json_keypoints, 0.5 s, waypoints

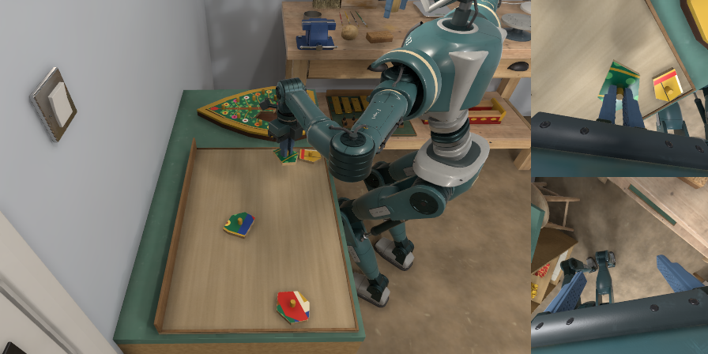R 356 -323 290, 0 0 -100, 0 -100 0, 110. L 259 404 94, 0 0 -100, -14 -99 0, 11. Base. Camera -256 1040 801, 49 -51 -71, -73 -69 0
{"right": {"points": [355.7, -322.9, 409.6, 355.7, -257.9, 289.6, 355.6, -387.9, 289.6]}, "left": {"points": [258.3, 403.6, 214.2, 256.5, 388.2, 94.2, 260.8, 419.1, 94.2]}, "base": [0.0, 0.0, 0.000]}

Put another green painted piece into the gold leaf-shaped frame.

{"right": {"points": [355.9, -323.0, 409.9, 356.0, -258.0, 289.9, 355.8, -388.0, 289.9]}, "left": {"points": [429.8, 287.6, 215.1, 434.6, 279.0, 95.0, 426.2, 297.3, 95.1]}, "base": [-0.1, 0.0, 0.000]}
